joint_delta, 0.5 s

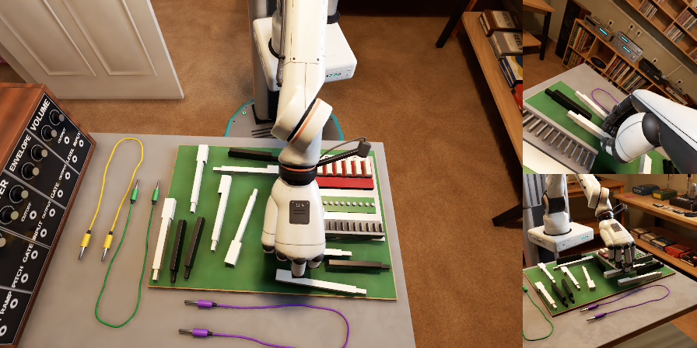R joints 15 26 95 -4 24 -9, 747 -162 912, 3 -1 -100, 97 -23 3, 8, tips 21 52 176, 33 81 178, 9 81 177, -14 58 83, -30 58 75. Torso joints 455. Camera 894 -259 1545, -47 7 -88, 20 98 -3

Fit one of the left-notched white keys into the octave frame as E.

R438434526183602905492t502513496i499493498m500495498r499502497l500501498
